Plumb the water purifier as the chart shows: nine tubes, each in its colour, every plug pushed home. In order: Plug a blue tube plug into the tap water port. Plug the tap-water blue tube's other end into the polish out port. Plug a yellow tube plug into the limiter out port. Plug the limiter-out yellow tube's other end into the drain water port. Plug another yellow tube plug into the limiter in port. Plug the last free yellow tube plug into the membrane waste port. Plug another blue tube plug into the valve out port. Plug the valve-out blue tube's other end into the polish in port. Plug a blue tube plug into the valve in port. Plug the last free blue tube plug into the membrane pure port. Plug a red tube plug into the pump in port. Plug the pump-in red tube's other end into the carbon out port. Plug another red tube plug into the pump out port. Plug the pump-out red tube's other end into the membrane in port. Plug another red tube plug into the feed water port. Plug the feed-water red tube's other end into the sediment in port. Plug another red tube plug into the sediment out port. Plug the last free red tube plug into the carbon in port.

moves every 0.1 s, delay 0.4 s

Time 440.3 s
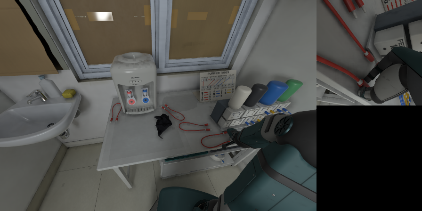C541 R624656342546589496512499599004t515534625i515562627m506543574e567537273

Rt503529487i507467484m500500497
Ri507467483m500500497
Rm500500497
hold
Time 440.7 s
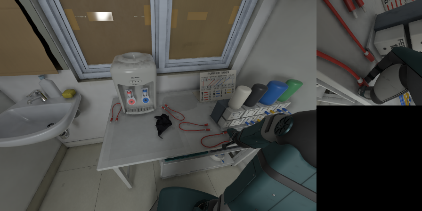C541 R624656342546589495512499599001t516536624i516559626m506544571e567537273

R499498500499500501500m500500497
R498487503
R497470507500499501500t502526489i506470486m500500497
R495456509500499502500t501519493i504477491m500500497
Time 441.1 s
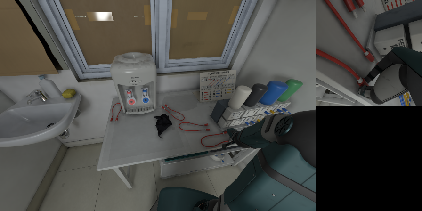C541 R624656342546589495512499599001t516536624i515559626m506544568e567537273

R494449510499499503500t500513496i503483494
R494448509498499504500m500501498
R494448508497499504500t501517494i501480492
R493448507496499504500t502521492i503477490
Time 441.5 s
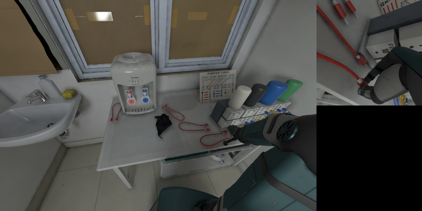C542 R622650343544589495512500599001t516536624i516559626m506544565e564536270

R493448507496499504500t503524491i504474489
R493448506496499504500t503526489i503472487
R493448506496499504500t504529487i502469484
R492448505496499504500t505530486i504468483
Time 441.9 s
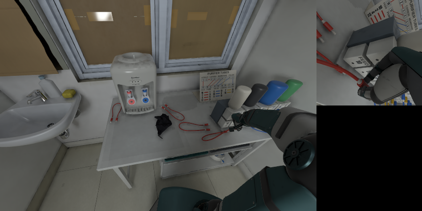C541 R619625347540591493510503599002t515535624i516559626m506545562e555533259

R492449505497499503500
R491448505498499503500
R490449505
R490449505499499502500
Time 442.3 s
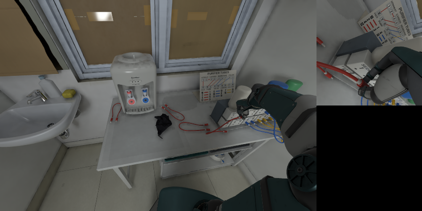C541 R616603349535593488508510599002t515535624i517558626m506545562e552532254

R489449505
R489449505500499501500
R489449504501499501500
R489450504
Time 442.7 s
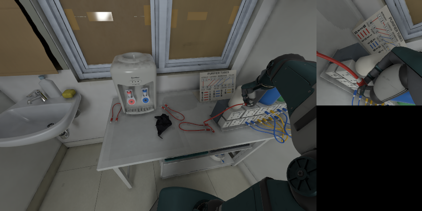C541 R612580351532594486506513599001t517535624i516558626m507545562e551532254

R490455504500499501500
R492464504500499501500
R494477502500500501500
R497490501t500529486i506469484
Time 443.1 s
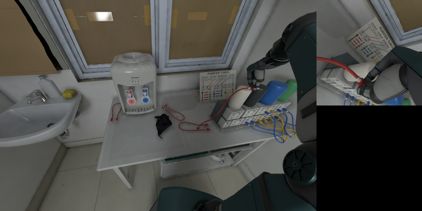C541 R607558353531594487504512599001t518535624i516558626m507545562e553532257

Rt500527488i506471486
Rt499519492i504478491
Rt498513495i503484494
Rt498514495
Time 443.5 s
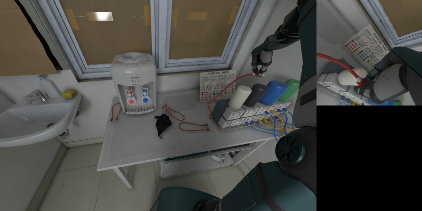C541 R604544354529595488504512599001t518535624i516558626m507545562e555533262

hold
hold
hold
hold
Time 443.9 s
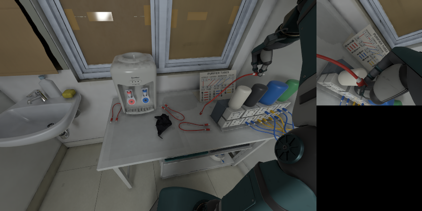C541 R604544354529595487504512599002t517534624i516558626m507545562e556533263

hold
hold
hold
hold
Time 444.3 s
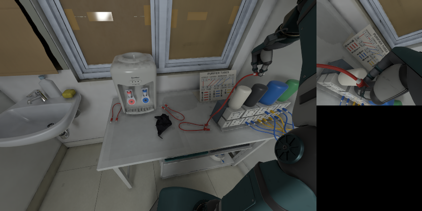C541 R604544354529595487504512599003t516534624i516558626m507545562e556533263

hold
hold
hold
hold
